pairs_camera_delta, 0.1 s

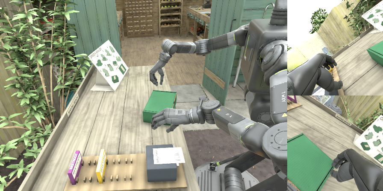R 91 -75 1144, 25 89 38, -96 18 21, 10, tips 15 34 124, 21 59 125, 4 59 125, -12 60 122, -27 62 109. L 78 133 808, -46 67 58, 87 48 12, 52, tips 15 -13 125, 21 -80 125, 4 -81 126, -13 -81 122, -27 -82 110. Base. Camera 1519, -5 -86 -51

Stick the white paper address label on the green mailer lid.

R: position x=+0 y=+0 z=+0 thumb thumb_x=+0 thumb_y=-1 thumb_z=+0 index index_x=+0 index_y=+0 index_z=+0 middle middle_x=+0 middle_y=+0 middle_z=+0 ring ring_x=+0 ring_y=+0 ring_z=+0 little little_x=+0 little_y=+0 little_z=+0 | L: position x=+27 y=+21 z=-34 rotation rx=-0.7 ry=-8.6 rz=+3.0 grip=-1 thumb thumb_x=+0 thumb_y=+0 thumb_z=+0 index index_x=+0 index_y=+0 index_z=+0 middle middle_x=+0 middle_y=+1 middle_z=+0 ring ring_x=+0 ring_y=+0 ring_z=+0 little little_x=+0 little_y=+0 little_z=+0 | base forward=+0 left=+0 turn_left=+0.0
